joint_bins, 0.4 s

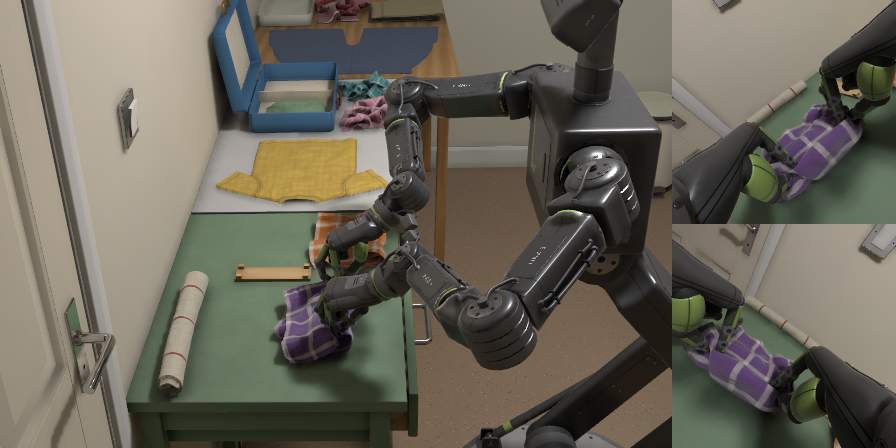R joints 78 27 -105 116 18 -70 100, 472 2 841, 21 17 -96, 96 17 23, 0, tips 12 43 120, 26 47 125, 6 65 122, -10 43 56, -22 42 51. L joints 68 54 -94 124 17 -56 85, 468 130 836, 20 -17 -97, -96 16 -22, 1, tips 12 -36 121, 25 -46 124, 6 -58 123, -10 -43 56, -22 -42 51. Torso joints 384. Base. Camera 398 1498 1828, 4 -87 -50, -100 -3 -3

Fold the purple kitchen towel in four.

115 128 125 142 123 115 136 0 128 128 128 128 128 128 128 128 128 128 128 128 128 128 128 113 133 123 143 116 118 137 0 128 128 128 128 128 128 128 128 128 128 128 128 128 128 128 128 128 128 128
